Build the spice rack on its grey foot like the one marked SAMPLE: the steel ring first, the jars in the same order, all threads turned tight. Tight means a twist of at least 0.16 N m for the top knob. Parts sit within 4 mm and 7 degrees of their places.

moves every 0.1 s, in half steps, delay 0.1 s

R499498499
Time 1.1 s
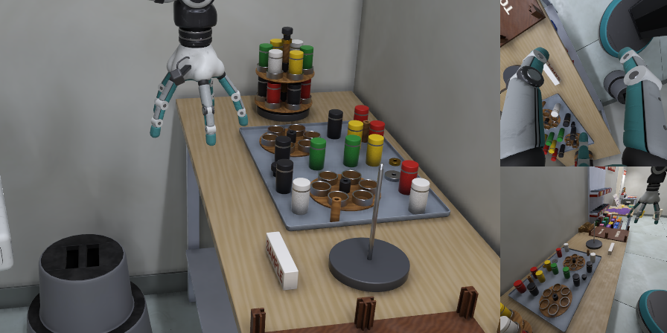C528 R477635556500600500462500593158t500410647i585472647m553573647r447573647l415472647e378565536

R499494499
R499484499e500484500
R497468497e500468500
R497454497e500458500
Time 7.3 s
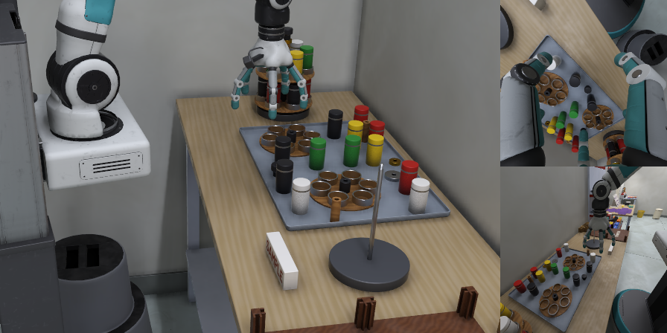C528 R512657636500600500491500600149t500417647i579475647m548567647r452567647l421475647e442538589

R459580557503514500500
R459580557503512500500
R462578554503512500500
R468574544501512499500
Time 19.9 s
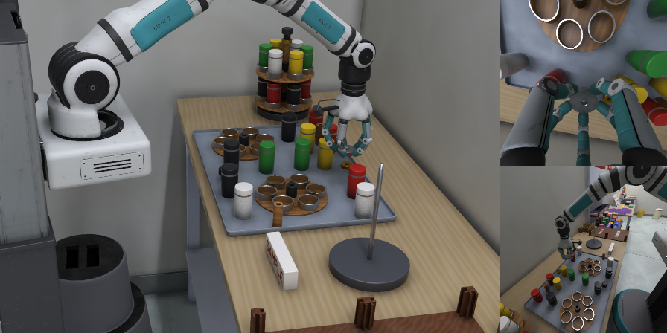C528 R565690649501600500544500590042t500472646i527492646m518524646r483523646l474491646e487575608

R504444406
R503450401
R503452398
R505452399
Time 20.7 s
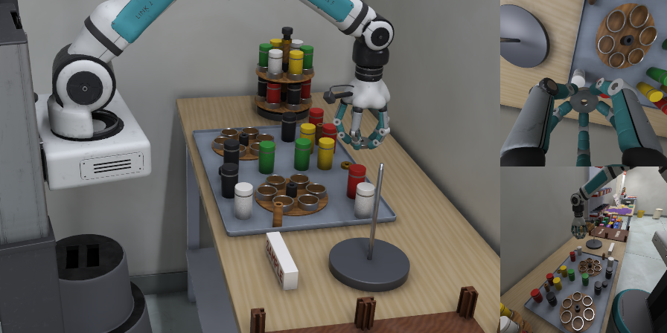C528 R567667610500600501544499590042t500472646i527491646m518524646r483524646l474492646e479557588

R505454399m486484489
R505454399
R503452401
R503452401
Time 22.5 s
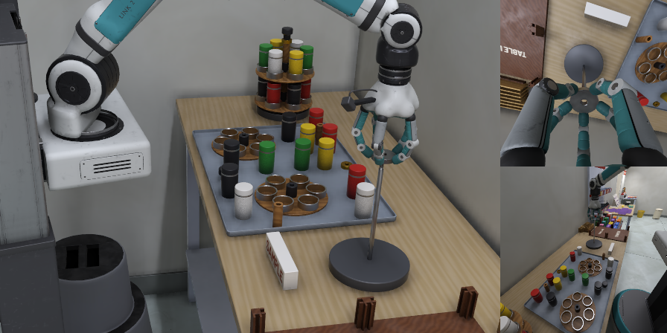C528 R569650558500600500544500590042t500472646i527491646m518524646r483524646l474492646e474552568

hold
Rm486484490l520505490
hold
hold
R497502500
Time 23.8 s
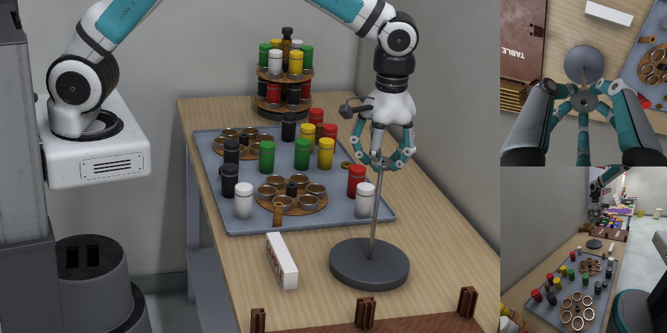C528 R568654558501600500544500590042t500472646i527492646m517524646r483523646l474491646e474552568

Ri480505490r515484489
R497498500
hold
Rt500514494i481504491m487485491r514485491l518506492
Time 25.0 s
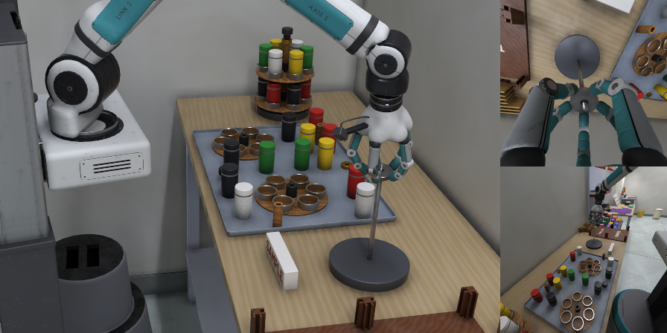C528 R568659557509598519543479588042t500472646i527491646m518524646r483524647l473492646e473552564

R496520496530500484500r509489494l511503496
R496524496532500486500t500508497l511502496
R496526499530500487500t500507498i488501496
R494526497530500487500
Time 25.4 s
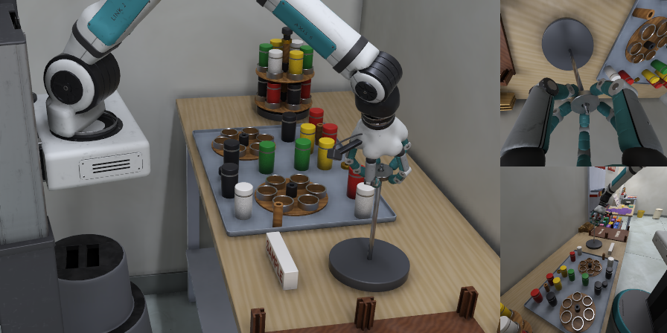C528 R568661557520590539539456581044t500473645i527492645m518526647r483526647l474493646e472552558

R494524497532498486500t500505498
R494522495529498486500t500502499i494503497m492488495r505490496l511503495
R494518497518500492500t500497500i502501500m494492496r501494498l505502497
R496516499t500491502i511498503m498498499r496500501l494499501
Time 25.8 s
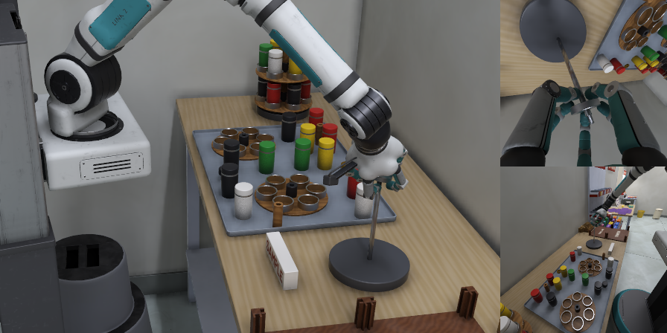C528 R568664558529576558533435569036t500480643i517493642m519525646r487523645l479492644e475556552

R497516503t500486503i515496505m501502500r493504502l487497503
R499518504i513496504m501502500r492505502l487497503
R499518507m501501500r492504502
R500514508r495500501
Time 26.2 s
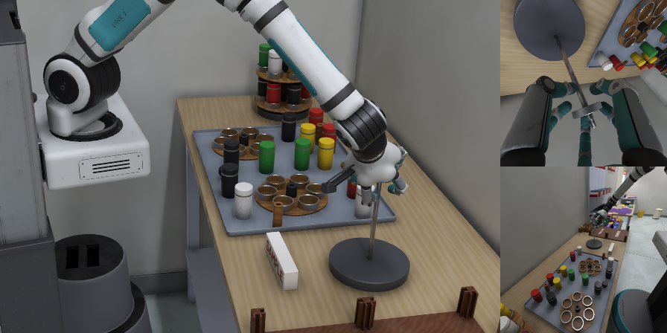C528 R568666558530574560532433567052t500468646i530490646m521528647r482529647l471490646e475557551

R497518506r499499500
R496534502r501499500
R497554500
R499568499
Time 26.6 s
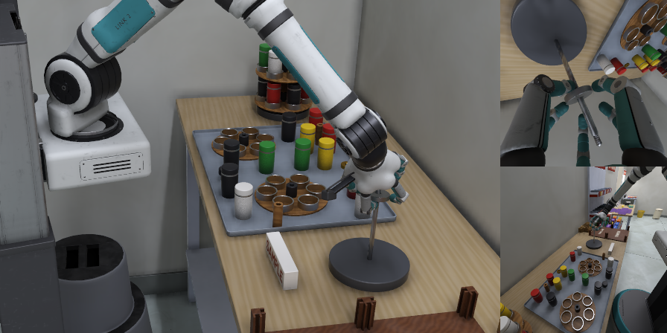C528 R569672559529575560533433567055t500465647i533489647m521528647r478529647l467489647e478559551

R497576500
R497578500
R497574500
R497568500
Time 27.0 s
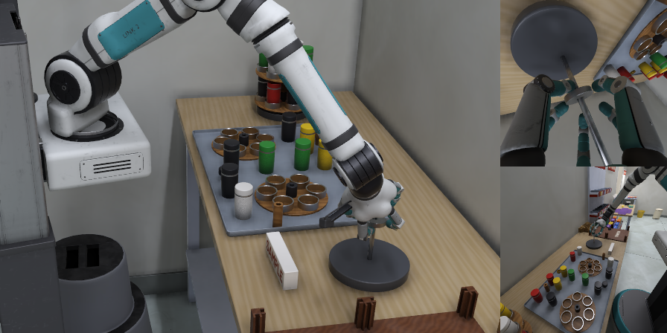C528 R569688559529574560533433567054t500465647i533489647m521528647r479529647l467489647e485567548

R497558500
R497548500
R497534500
R497522500
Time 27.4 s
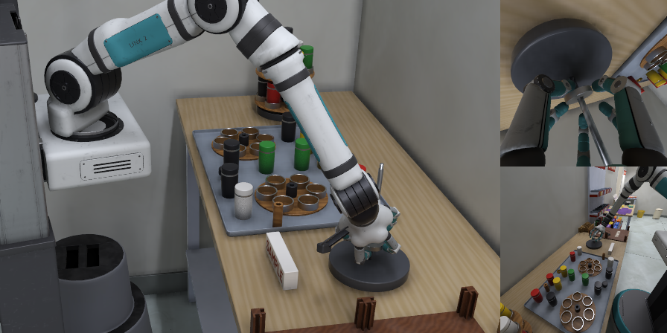C528 R569701559529574560533433567054t500465647i533489647m521528647r479529647l467489647e490575546

R496510496
R491502489
R489498482
R489496482
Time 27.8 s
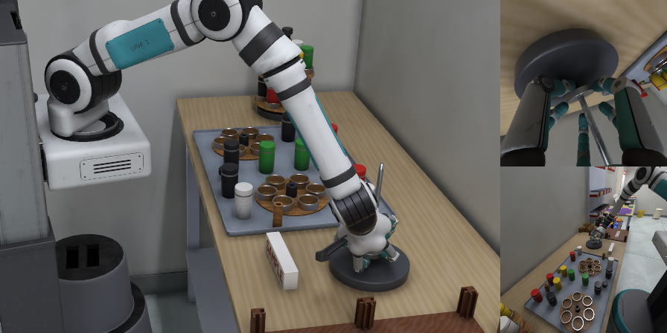C528 R568704558529575560533433567054t500465647i533489647m521528647r479529647l467489647e491578545

R492498488
R496498496
hold
hold
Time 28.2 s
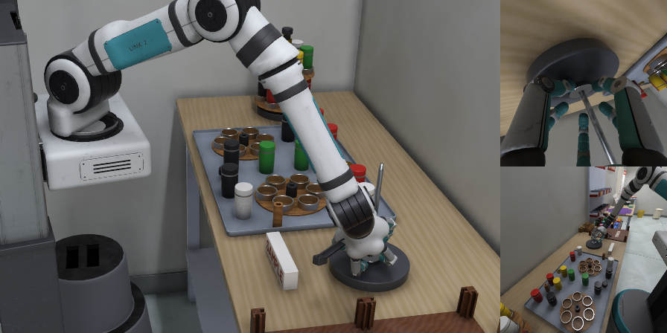C528 R567704555530575560533433567054t500465647i533489647m521528647r479529647l467489647e490578543

R491482489
R483464474
R474442460
R464432457
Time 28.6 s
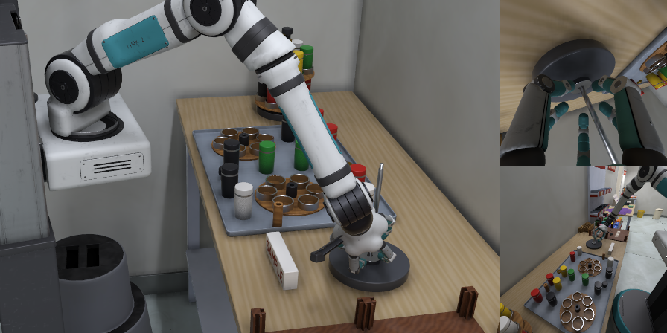C528 R565699551530575560533433567054t500465647i533489647m521528647r479529647l467489647e488575542

R444436482494494497500
R427452518487486496500t500498500i502499500m501501500r499501500l498499500
R422474554483484495500t500495500i505498500m503504500r497504500l495498500
R426490576481484497500t500492500i508497500m505507500r495507500l492497500
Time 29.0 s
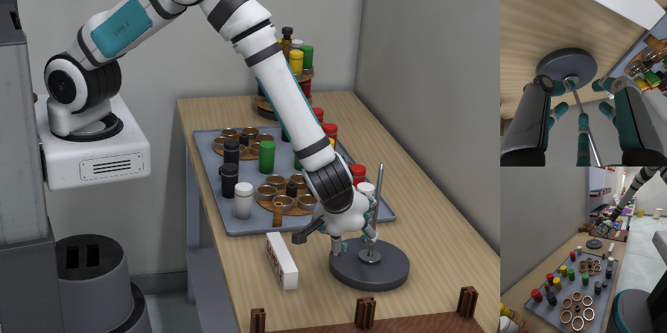C528 R552688550528577557527437573056t500464647i534489647m521529647r479529647l466489647e478563544

R437500588481482497500t500490500i510497500m506509500r494508500l490497500
R447500595484482497500t500489500i511497500m506509500r494509500l490497500
R455500597484480499500
R463500601484478499500t500496500
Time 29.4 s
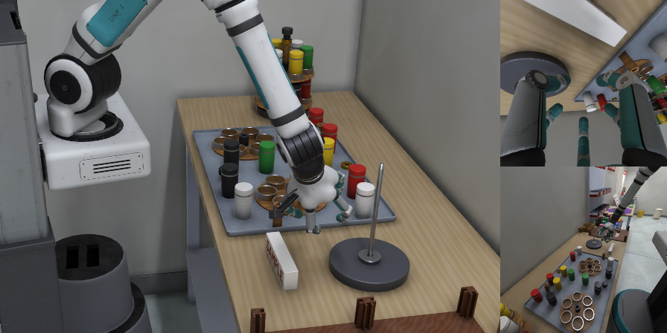C528 R539688571522585549515448584080t500451647i546485647m528539647r472539647l455485647e470551558

R468500604484478499500
R473500605486480501500
R473500605486480501500
R476500605486480501500
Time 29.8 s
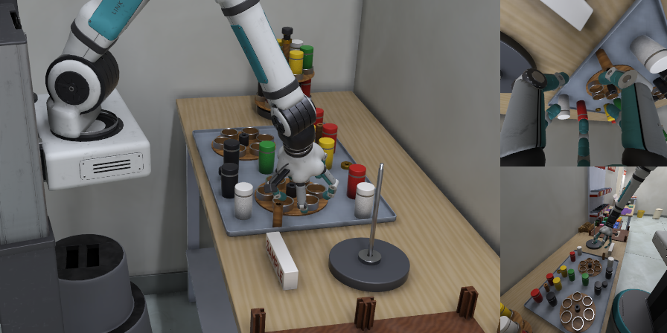C528 R534689591516589542503457590083t500450647i548485647m529540647r471540647l453485647e468548568

R476500605486480501500
R476498605487480499500
R474498603487480499500
R474500603486480501500
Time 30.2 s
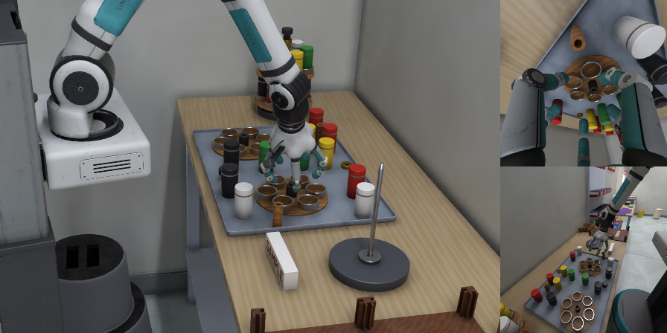C528 R529689613510593534489467594083t500450647i548485647m529540647r471540647l453485647e466547581

R476500605486480501500
R477500603487480499500
R477500603489480501500
R476500605487480502500
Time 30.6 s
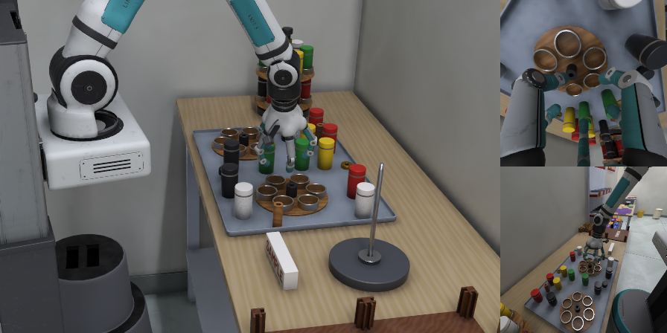C528 R524690636506597525475477594083t500450647i548485647m529540647r471540647l453485647e464548593

R476500605486480501500
R475500602486480501500
R475500602487482499500
R475500602487482499500
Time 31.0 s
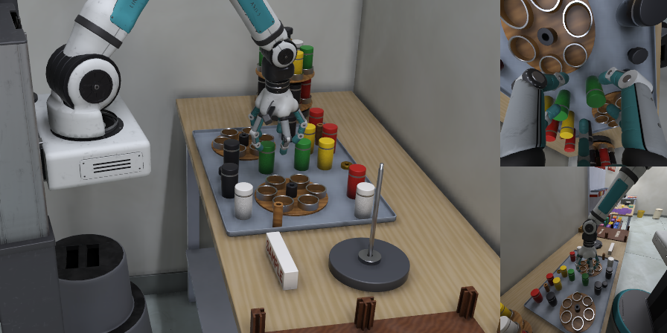C528 R519690658502599515462487591083t500450647i548485647m529540647r471540647l453485647e464552605

R475500602489480501500
R477500597487480502500
R479500586489484501500
R482500570492486500500
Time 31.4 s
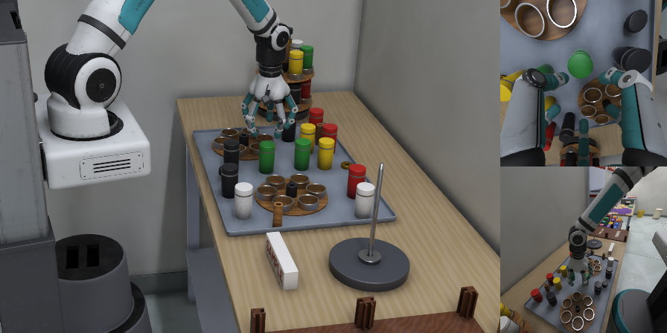C528 R514691680500600504449496586083t500450647i548485647m529540647r471540647l453485647e463559619

R487498550494490500500
R490498534496494499500
R495498517499496499500
hold
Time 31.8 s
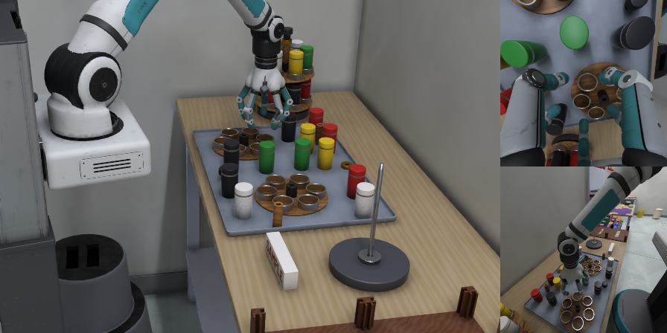C528 R512691690500600500444501583083t500450647i548485647m529540647r471540647l453485647e462564627

hold
hold
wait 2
R501496496
hold
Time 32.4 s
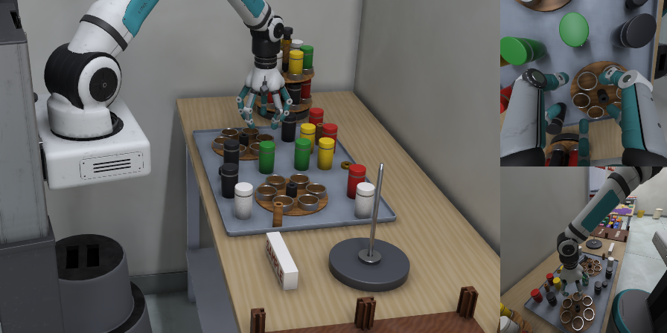C528 R512691690500600500443500582083t500450647i548485647m529540647r471540647l453485647e462565627

hold
hold
R498516496
R498536496
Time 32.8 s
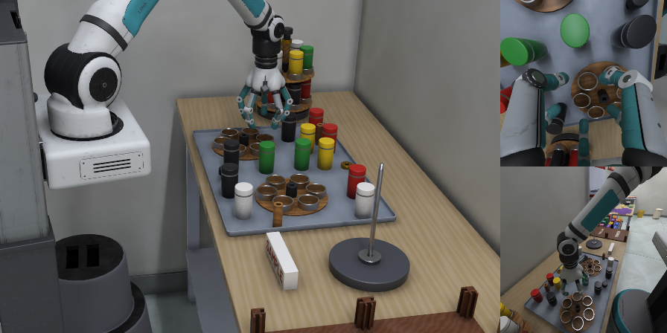C528 R513691690500600500443500582083t500450647i548485647m529540647r471540647l453485647e462565627

R498556496
R500568497501502501500
R500566497
R500556494t500502500i498500500m499498500r501498500l502501500
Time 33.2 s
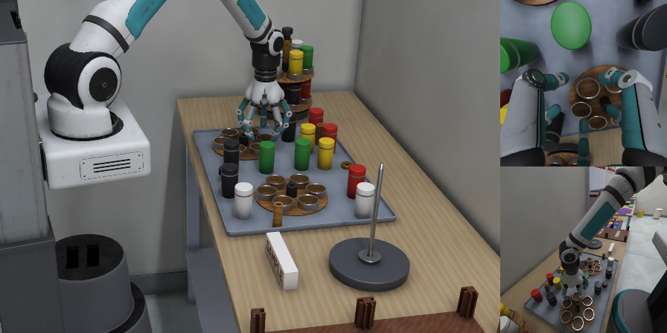C528 R512702690500600500444500583083t500450647i548485647m529540647r471540647l453485647e465570630

R498540496t500505500i495501500m497495500r503495500l505502500
R500528497
R500512497t500505500i495502500m497496500r503496500l505501500
Rt500502499i496502499m497497499r503496499l504501499
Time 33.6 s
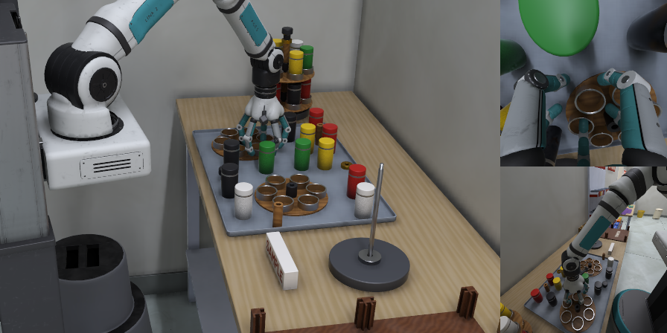C528 R513712689499600500444499583076t500454647i544485647m527537647r473537647l456486647e468576633

Rt500508497i488504496m492490496r508490496l511504496
Rt500511497i484505495m490486494r511486494l516505495
R499498499t500516495i478507492m486481491r514481491l521507492
Rt500514495i478509490m487481490r515481490l519506492
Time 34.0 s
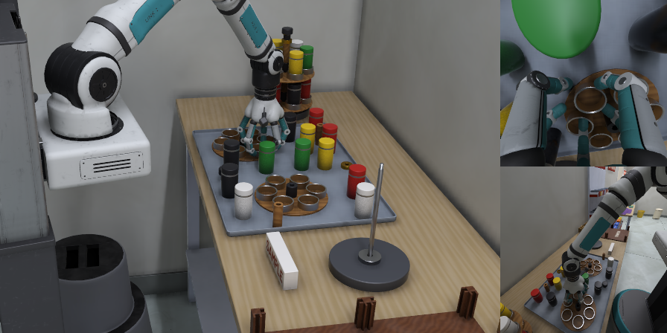C528 R513712689500600500444499583061t500462644i537486645m522531645r476531645l466489644e468576633

Ri479511491m489484492l512504495
Ri480512491r518484491l506502498
Rt500506498
Rr519485491
Ri480513491
hold
R500492497m491485493
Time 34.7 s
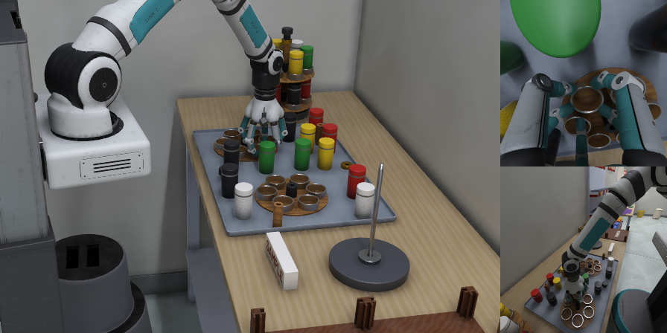C528 R513712689500600500444500583051t500469643i534483644m518526643r474527644l478493640e468577633

R500476497
R500454497r520486490
R498424496
R502402491m491485492
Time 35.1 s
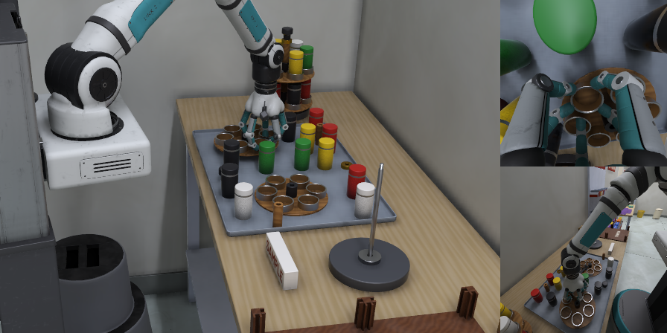C528 R513706689500600500444500583051t500469643i534483644m518526644r474527644l478493640e467574632

R508394483
R514396470i480514491
R522404455499498501500l505501498
R530412443499496501500
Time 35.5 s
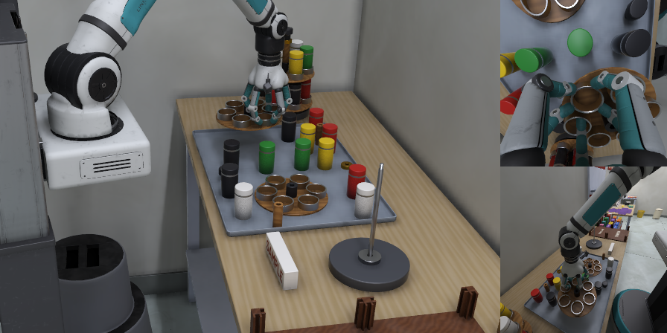C528 R515685685500600500444500583051t500469643i534483645m518526644r475527644l478493640e462562624

R536426430500492500500
R541440419500488500500r520486490
R545454411500488500500m491484491
R549464410500490500500
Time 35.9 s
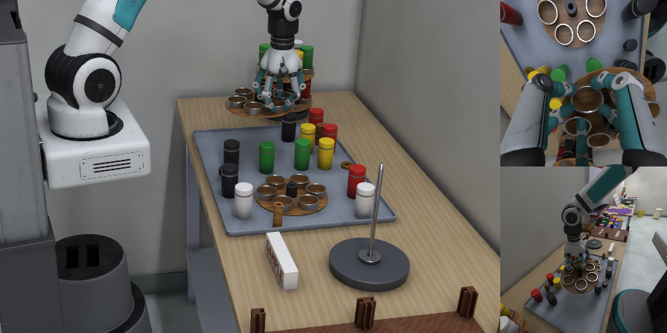C528 R523671670500600500438500579051t500469643i534483645m518526644r475527644l478493640e460553612

R549472407499490501500i480515490
R550474405499490501500r520486490
R549474404500490500500
R549474404500490500500
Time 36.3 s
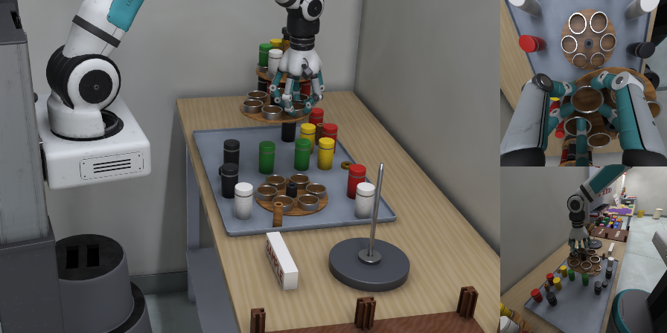C528 R534665650500600500433500574051t500469643i534483645m519526644r475527644l478493640e461549603

R548474406500490500500
R549474407500490500500
R550474405500490500500r521486490
R550474405500490500500
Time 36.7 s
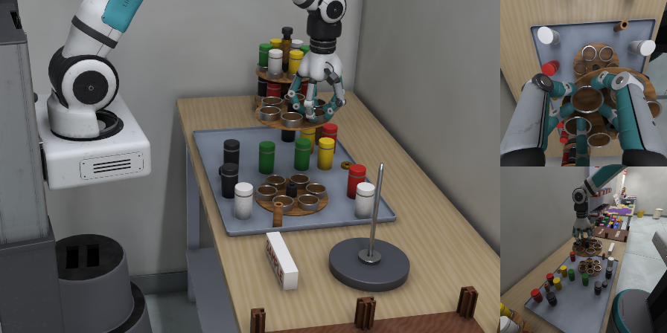C528 R544660630500600500427500569051t500469643i534483645m519526644r475527644l478493640e463547594

R548476406500490500500i480516490
R548474406500490500500l505500498
R550474405499490501500
R550474405499490501500
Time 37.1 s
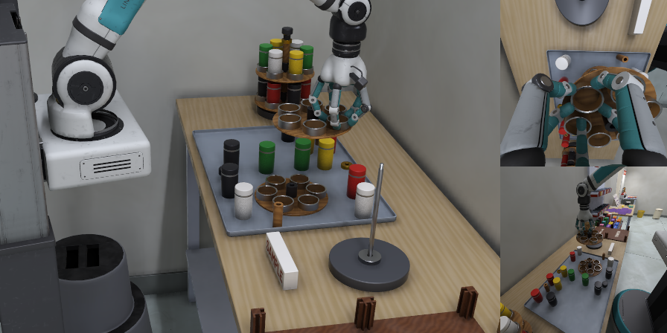C528 R554655610500600500422499563051t500469643i534483645m519526644r475528645l478493640e465547587

R548476406500490500500
R548474406500490500500
R548474406500490500500
R549476407499490499500l504500498
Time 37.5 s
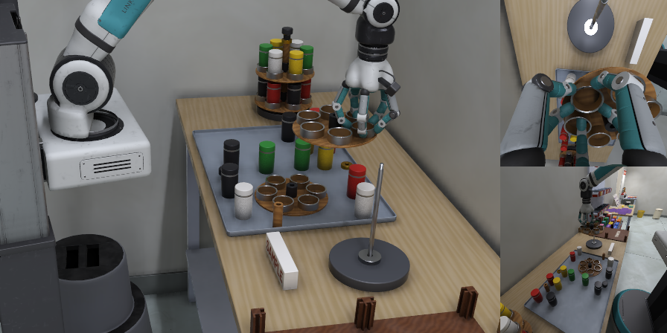C528 R566650588499600500417499556051t500469643i534483645m519526644r475528645l478493640e472550579

R549476407499490499500m490483490
R548474408500490500500i480517490
R548474408500492500500
R545478411500492500500
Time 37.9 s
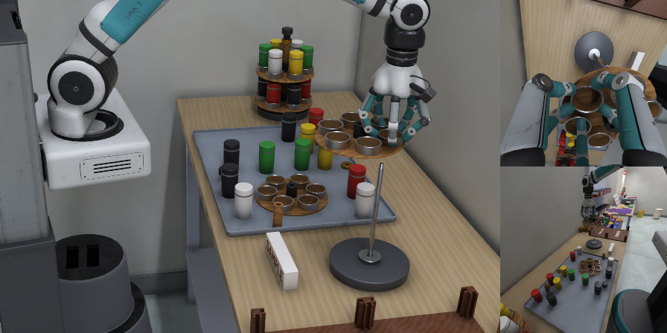C528 R576645570500600500414500551051t500469643i534484645m519526644r475528645l478493640e477554574

R539490424500492500500l504500499
R531502439500492500500
R517516464
R505522486
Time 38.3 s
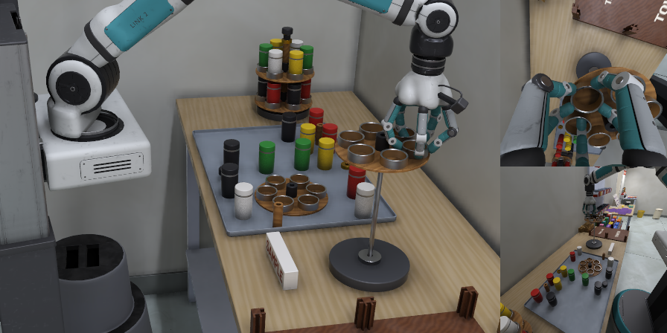C528 R584645555500600501411499546051t500469643i534484645m519526644r475528645l478493640e484561567

R499516499t500505498
hold
hold
hold
Rr521487490
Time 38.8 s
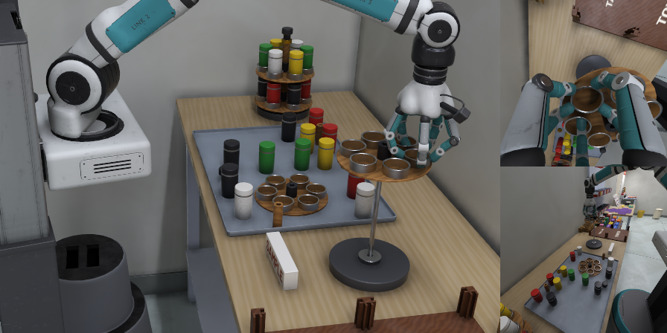C528 R584648554500600500411500546051t500469643i534484645m519526644r475528645l478493640e485562566

R497496500499500501500
R494496503
Ri480518490m490482490
hold
hold
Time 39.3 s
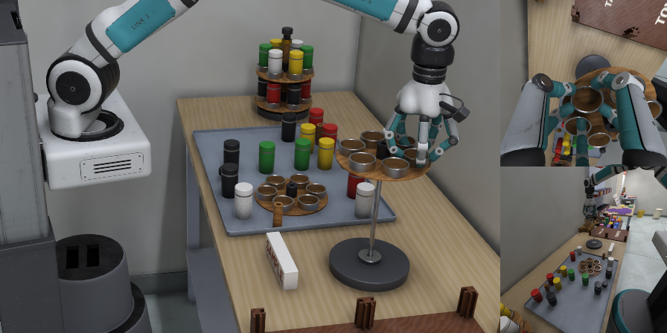C528 R584648555499600500411500546051t500469643i534484645m519526644r475528645l478493640e485562567

R499498501l503500499
R499502501501498499500
R497506503500498497500
R494506503500498497500
R496508504500498497500
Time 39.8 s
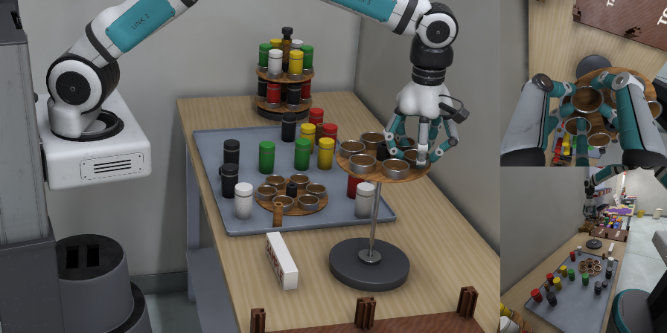C528 R584649555501600500411501545051t500469643i534484645m519526644r475528645l478493640e485562567

R497508503m490482489
R497508500
R497510500
hold
